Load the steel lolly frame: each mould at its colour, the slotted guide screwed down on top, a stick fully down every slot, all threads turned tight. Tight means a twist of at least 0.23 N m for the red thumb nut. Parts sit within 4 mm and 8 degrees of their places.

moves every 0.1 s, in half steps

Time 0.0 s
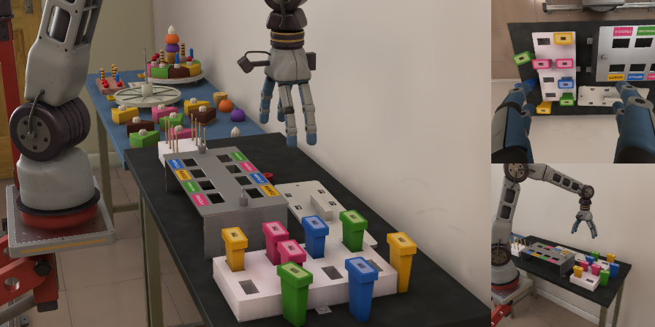C521 R518607574500600500469500595126t518426647i518574647m482574647r482426647e432516602

hold
R500504498500506500500t500504500i500496500m500496500r500504500
R499512496500518500500t500507500i500493500m500493500r500507500
R495526491500536500500t500510500i500490500m500490500r500510500
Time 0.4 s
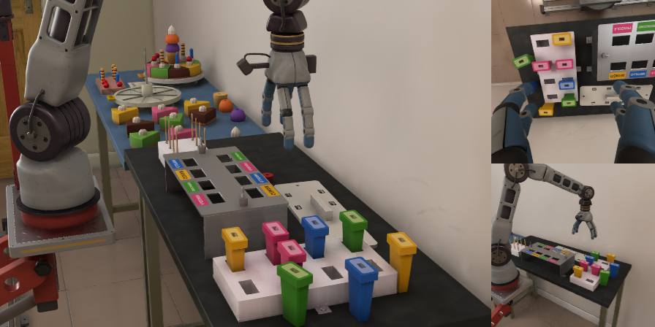C521 R518608574500600500477500597121t518431647i518568647m482568647r482432647e432516602

R493542489500554500500t500510500i500490500m500490500r500510500
R492554485500570500500t500509500i500489500m500489500r500511500
R490562483500582500500t500507500i500489500m500489500r500511500
R489566480500586500500t500505500i500489500m500489500r500511500
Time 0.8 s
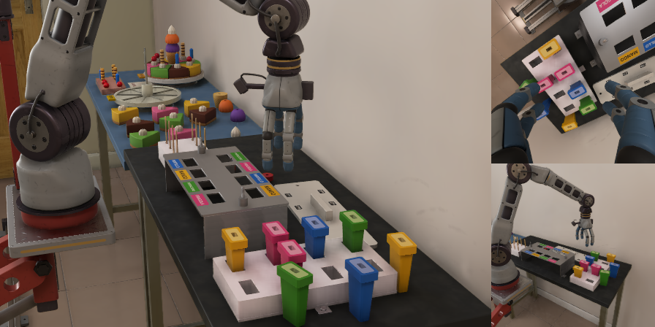C521 R516620570500600501528500596097t518443647i518555647m482555647r482445647e434517600

R489568480500588500500t500505500i500489500m500489500r500511500
R489570480500588500500t500506500i500489500m500489500r500511500
R489572480500588500500t500507500i500489500m500489500r500511500
R491574481498584500500t500508500i500489500m500489500r500511500
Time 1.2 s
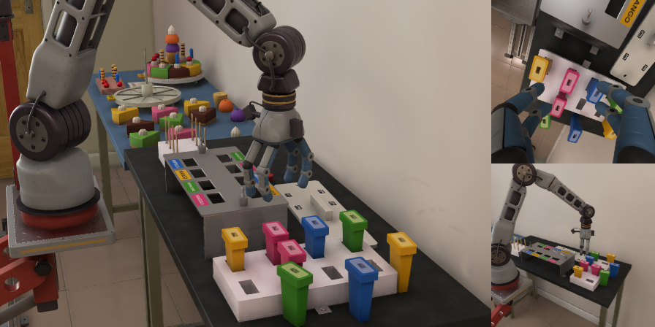C521 R514632567500600501573500568080t518449647i518544647m482544647r482456647e439520597

R490574483498578500500t500509500i500489500m500489500r500511500
R494564487500558500500t500509500i500489500m500489500r500511500
R495548491500534500500t500509500i500495500m500495500r500505500
R499528496500516498500t500509500i500495500m500495500r500505500
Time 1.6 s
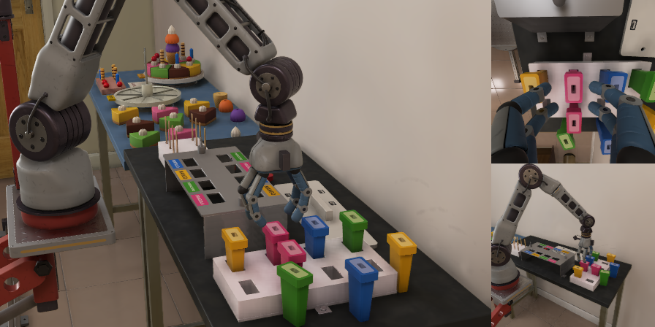C521 R513646564499600500595501531056t518461647i518532647m482532647r482468647e445523593

Rt500510500
Rt500505500
Rt500505500
hold
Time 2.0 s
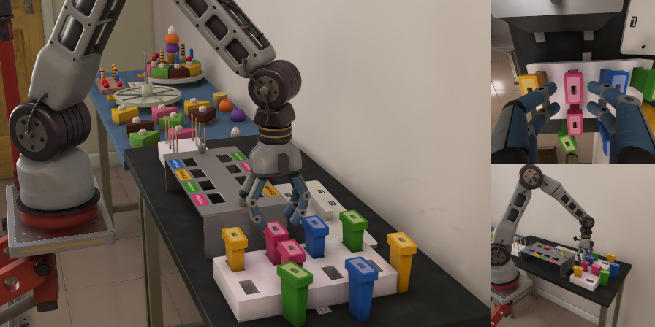C521 R512647564500600500596500530046t518468647i518530647m482530647r482470647e445523593

R502508502
R503520506498498502500
R503530506
R501532504500498500500
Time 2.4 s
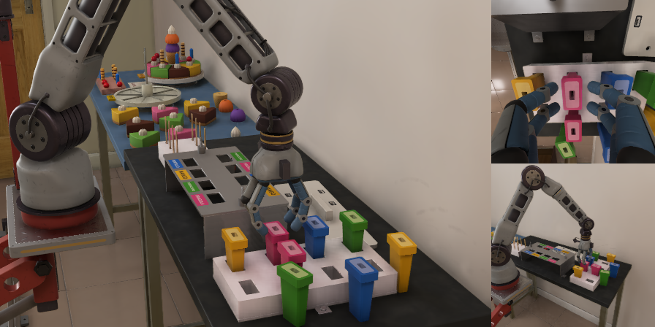C521 R513651565499600500595501530044t518470647i518530647m482530647r482470647e447525593

R500524500
R500512500
hold
R500500500t500501500i500499500m500499500r500501500
Rt500505500i500495500m500495500r500505500
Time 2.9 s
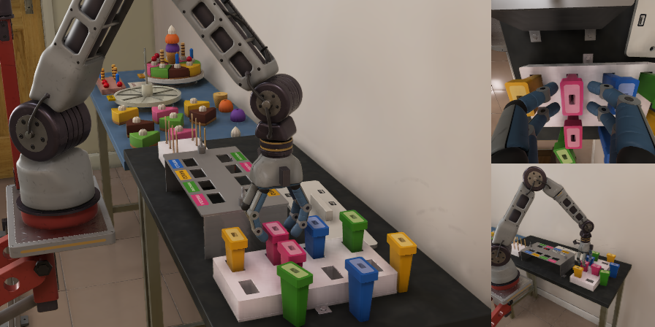C521 R513653565500600500595500531044t518470647i518530647m482530647r482470647e449526592

Rt500506500i500494500m500494500r500506500
Rt500506500i500494500m500494500r500506500
Rt500506500i500494500m500494500r500506500
Rt500503499i500497499m500497499r500503499
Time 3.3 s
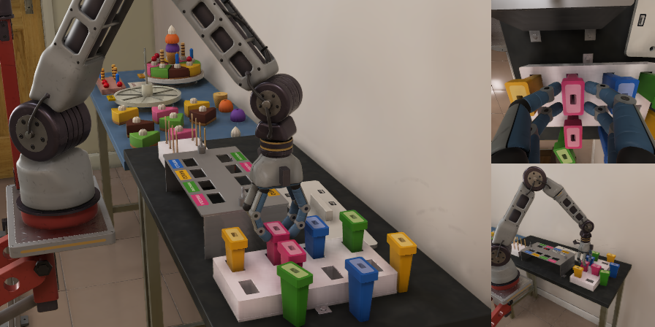C521 R513653565500600500595500531031t518477647i518524647m482524647r482476647e449526592

Rt500506498i500491497m500492497r500508497
Rt500510496i500485495m500485495r500515495
Rt500513495i500480493m500481493r500519493
hold
hold
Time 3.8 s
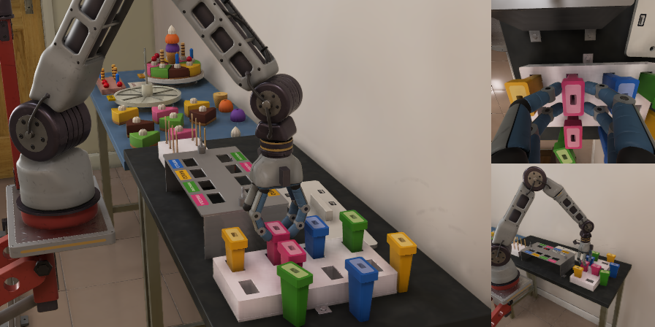C521 R513654565500600500595500531029t518478646i518523646m482522646r482478646e449526592

R500486500
R500466500
R500438500
R500414500
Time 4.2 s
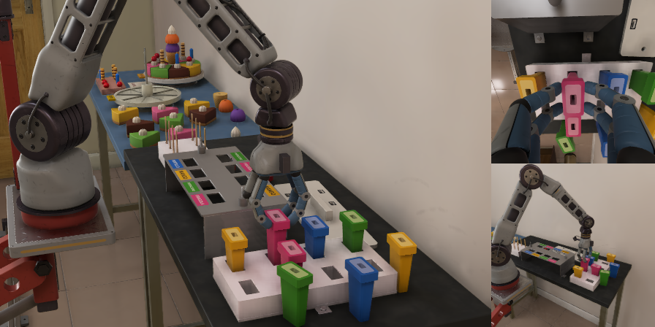C521 R513647565500600500595500531029t518478646i518523646m482522646r482478646e446523593

R497398508
R495394520
R490402543
R483416564
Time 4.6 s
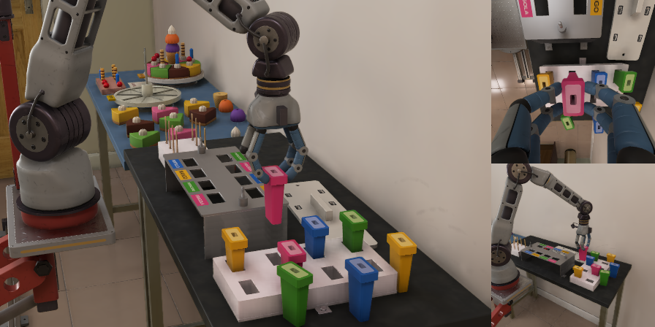C521 R511624571500600500595500531029t518478646i518523646m482522646r482478646e434517599

R478442588
R474466599
R473486607
R473494609
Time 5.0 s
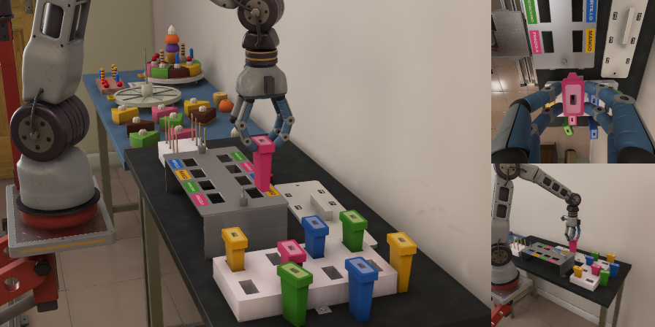C521 R506618591500600499595500531029t518478646i518523646m482522646r482478646e424513608

R473500611
R473500611
R473500609
R473500609
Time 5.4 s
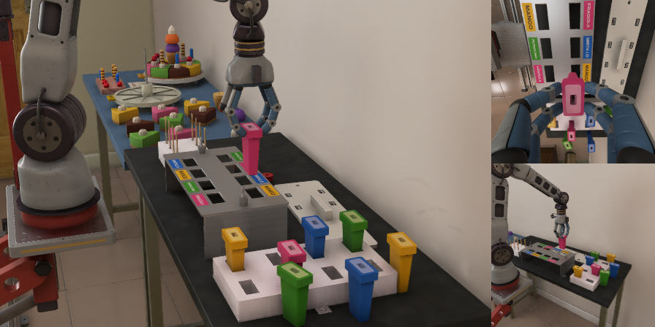C521 R501618614500600499595500531029t518478646i518523646m482522646r482478646e417512613

R473498609
R473500609
R473504609
R475512606
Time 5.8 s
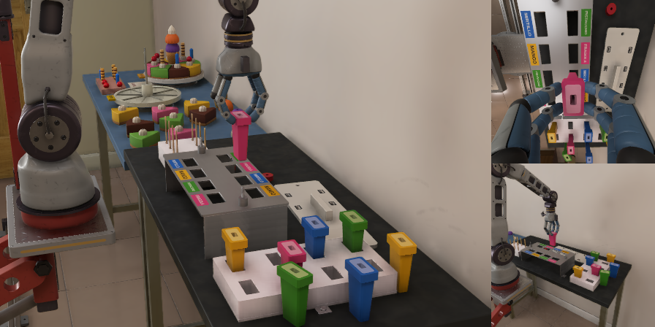C521 R495618636500600499595500531029t518478646i518523646m482522646r482478646e413511617

R478528590
R483544566
R491546539
R498538518
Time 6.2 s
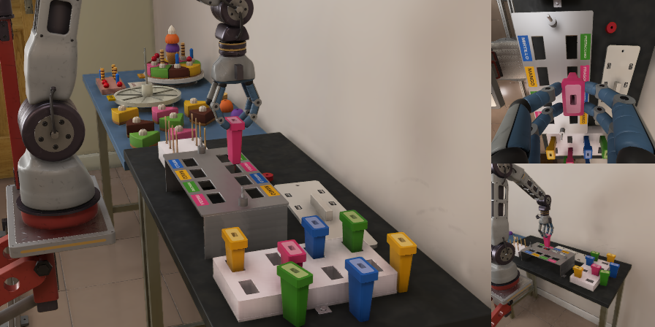C521 R492627649500600499595501531029t518478646i518523646m482522646r482478646e417512620

R499522504
hold
hold
hold
R496508499
